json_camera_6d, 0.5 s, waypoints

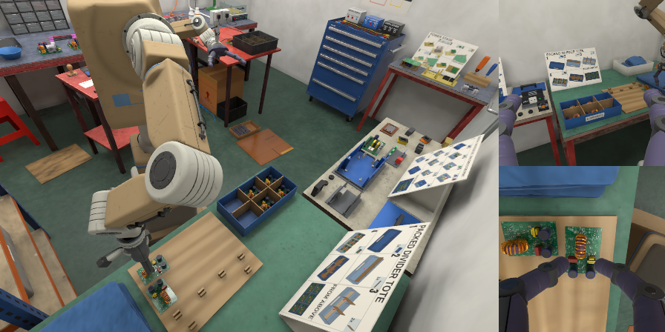R -303 278 698, -11 70 71, -68 -58 46, 26, tips 0 -22 146, 0 21 146. L -91 -427 1008, 42 72 -54, -90 24 -37, 126, tips 0 75 146, 0 -74 147. Base. Camera 812, 12 -70 -71
{"right": {"position": [-0.303, 0.278, 0.698], "rotation": [-0.725, 0.429, -0.538, -0.679, -0.576, 0.456], "gripper": 0.026, "thumb": [0.000, -0.022, 0.146], "index": [0.000, 0.021, 0.146]}, "left": {"position": [-0.091, -0.427, 1.008], "rotation": [0.140, -0.646, -0.750, -0.895, 0.241, -0.375], "gripper": 0.126, "thumb": [0.000, 0.075, 0.146], "index": [0.000, -0.074, 0.147]}, "base": [0.000, 0.000, 0.000]}

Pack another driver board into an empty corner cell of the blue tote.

{"right": {"position": [-0.307, 0.307, 0.725], "rotation": [-0.731, 0.424, -0.534, -0.672, -0.581, 0.459], "gripper": 0.025, "thumb": [0.000, -0.021, 0.146], "index": [0.000, 0.021, 0.146]}, "left": {"position": [-0.091, -0.427, 1.008], "rotation": [0.139, -0.646, -0.751, -0.895, 0.242, -0.374], "gripper": 0.126, "thumb": [0.000, 0.075, 0.146], "index": [0.000, -0.074, 0.147]}, "base": [0.000, 0.000, 0.000]}
